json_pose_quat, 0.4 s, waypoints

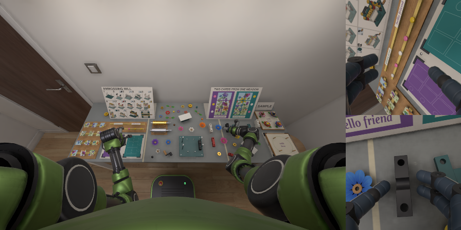R 552 -483 28, 59 -5 -81, -9 -100 0, 36, tips 0 -27 145, 12 26 147, -12 26 147. L 440 369 140, 65 20 -73, -70 -22 -68, 69, tips 0 44 145, 12 -43 147, -12 -43 147. Base. Head 0 57. Camera 102 -1 938, 54 0 -84, 0 -100 0
{"right": {"position": [0.552, -0.483, 0.028], "rotation": [0.014, 0.949, -0.041, 0.312], "gripper": 0.036, "thumb": [0.000, -0.027, 0.145], "index": [0.012, 0.026, 0.147], "middle": [-0.012, 0.026, 0.147]}, "left": {"position": [0.440, 0.369, 0.140], "rotation": [0.294, -0.748, 0.553, -0.218], "gripper": 0.069, "thumb": [0.000, 0.044, 0.145], "index": [0.012, -0.043, 0.147], "middle": [-0.012, -0.043, 0.147]}, "base": [0.000, 0.000, 0.000], "head": [0.000, 1.000]}

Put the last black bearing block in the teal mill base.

{"right": {"gripper": 0.022, "thumb": [0.000, -0.020, 0.145], "index": [0.012, 0.018, 0.147], "middle": [-0.012, 0.018, 0.147]}, "left": {"position": [0.440, 0.370, 0.139], "rotation": [0.293, -0.749, 0.553, -0.218], "gripper": 0.070, "index": [0.012, -0.043, 0.146], "middle": [-0.012, -0.043, 0.146]}}
